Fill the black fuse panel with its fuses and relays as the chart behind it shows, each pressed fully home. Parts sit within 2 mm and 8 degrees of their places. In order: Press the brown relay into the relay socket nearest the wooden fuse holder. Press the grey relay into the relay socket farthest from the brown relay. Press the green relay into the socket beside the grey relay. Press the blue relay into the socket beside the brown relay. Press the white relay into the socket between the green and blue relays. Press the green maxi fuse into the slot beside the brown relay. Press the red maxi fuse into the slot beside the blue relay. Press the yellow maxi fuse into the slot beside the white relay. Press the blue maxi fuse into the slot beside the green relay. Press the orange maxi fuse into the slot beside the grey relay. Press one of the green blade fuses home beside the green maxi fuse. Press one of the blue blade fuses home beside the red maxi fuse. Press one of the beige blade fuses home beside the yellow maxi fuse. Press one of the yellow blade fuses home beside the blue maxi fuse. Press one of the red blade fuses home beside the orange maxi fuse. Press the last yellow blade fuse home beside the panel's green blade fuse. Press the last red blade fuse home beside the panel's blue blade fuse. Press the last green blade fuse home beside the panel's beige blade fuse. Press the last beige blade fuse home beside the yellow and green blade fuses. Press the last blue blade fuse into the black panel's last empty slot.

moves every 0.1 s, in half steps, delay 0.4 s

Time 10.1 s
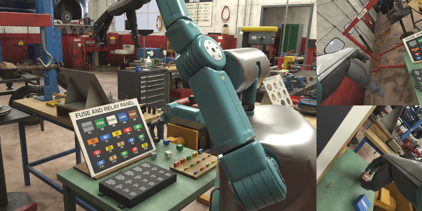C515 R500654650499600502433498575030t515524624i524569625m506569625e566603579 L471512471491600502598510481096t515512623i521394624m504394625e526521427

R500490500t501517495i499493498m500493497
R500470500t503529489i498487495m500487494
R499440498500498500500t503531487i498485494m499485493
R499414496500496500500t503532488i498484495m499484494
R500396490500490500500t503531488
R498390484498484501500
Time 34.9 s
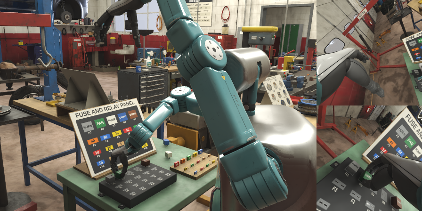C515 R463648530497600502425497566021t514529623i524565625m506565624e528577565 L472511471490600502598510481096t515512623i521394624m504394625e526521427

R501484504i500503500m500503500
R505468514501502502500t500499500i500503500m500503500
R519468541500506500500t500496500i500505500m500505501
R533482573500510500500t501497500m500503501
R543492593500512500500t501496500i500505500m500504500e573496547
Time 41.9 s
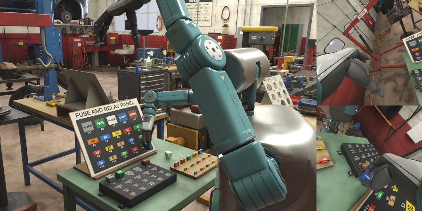C515 R490635576500600499479499402022t515527624i524564625m505564625e560578581 L471512471491600502598510481096t515512623i521394624m504394625e527521427

R479502443502436499500e431494462
R479502443502436499500e433494458
R479512446500438500500e436500456
R481528452499444498500 Le495500496
R489536468500464500500
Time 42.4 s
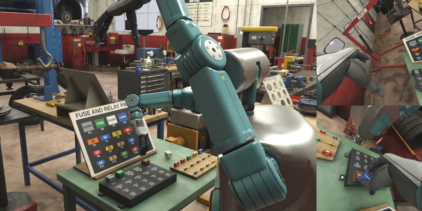C515 R484635561500600499538499407022t515527624i524564625m505564625e541577574 L471512471491600502598510481096t515512623i521394624m504394625e527521428

R494538485500484500500
R499524496
hold
R500500500
R500500500
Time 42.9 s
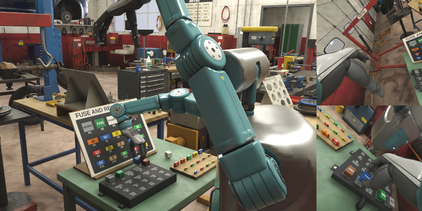C515 R480641550502600499574498433022t515527624i524564625m505564625e526578564 L471512471491600502598510481096t515512623i521394624m504394625e527521427

hold
R501502502500496500500
R502506499500494500500
R502510499t501532488m501484493
R500512500
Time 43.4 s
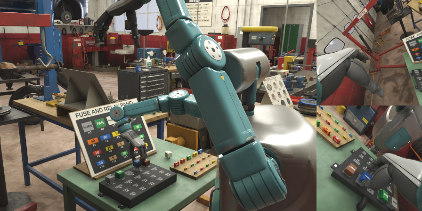C515 R480643549502600499575498434022t515527624i523564625m505564625e525580563 L471512471491600502598510481096t515512623i521394624m504394625e526521427

R500508500
hold
hold
R501510502
R501512502t503532487
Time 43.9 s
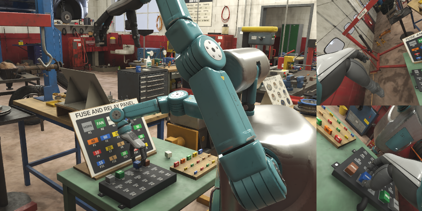C515 R480645549502600499577498436021t514527624i524564625m507564625e525580563 L472511471491600502598510481096t515512623i521394624m504394625e526521427

R501512502
hold
hold
R501516502t503534486
R501520502
R503524500
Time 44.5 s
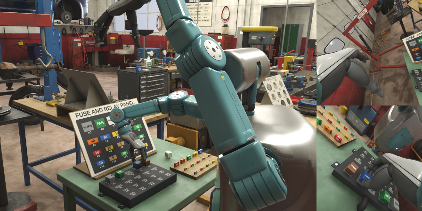C515 R480645549501600499577498436021t514527624i524564625m508564625e525581563 L472512471491600502598510481096t515512623i521394624m504394625e526521427

R503528500
R503532500t504534486m498483492
R504534502
R503530500
R503526500
hold
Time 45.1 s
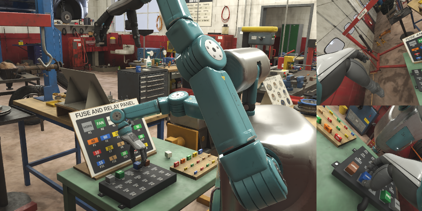C515 R480646549501600499576499436021t514527624i524564625m508563625e525581563 L472511471490600502598510481096t515512623i521394624m504394625e526521427

hold
R498516501t502518495i499492498m499492497
R497506502t500499500i500499500m500499500
R497502502i500501500m500501500
R498498501t500498500i500501500
R498482501t500498500i500501500m500501500
